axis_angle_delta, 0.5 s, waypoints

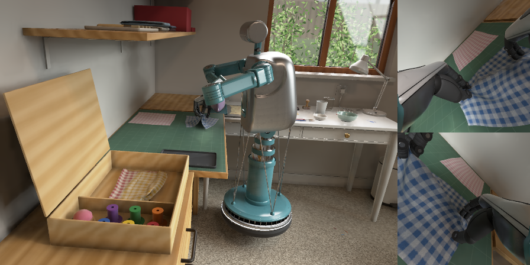R 396 -57 17, 0 0 -100, 100 -3 0, 45, tips 15 17 124, 24 77 125, 6 77 125. L 405 109 71, 4 0 -100, -100 -1 -4, 0, tips 15 -37 125, 24 -48 125, 5 -48 126. Base. Camera 315 1783 532, 5 -94 -32, -100 -7 4

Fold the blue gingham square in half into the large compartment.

right position: 0.0 0.0 0.0; gripper: 3.1; thumb: 0.0 0.7 0.0; index: 0.0 -0.9 0.0; middle: 0.0 -0.9 0.0
left position: 0.0 0.0 0.0; thumb: 0.2 -1.9 -0.7; index: -0.3 0.7 -0.3; middle: 0.0 0.8 -0.5
